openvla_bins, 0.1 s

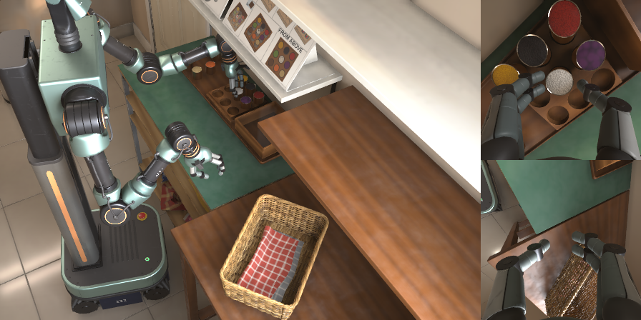R -94 42 1692, 38 47 80, 89 -41 -18, 33, tips 0 -26 145, 12 25 147, -12 25 146. L -13 -298 2117, 19 68 71, -20 74 -64, 49, tips 0 34 145, 12 -32 147, -12 -33 146. Base. Camera 1484, 3 -65 -76

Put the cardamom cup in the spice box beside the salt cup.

128 128 128 128 128 128 68 128 128 128 128 128 128 128 128 128 125 124 128 128 128 128 115 128 129 128 128 127 128 128 126 128 128 128 128
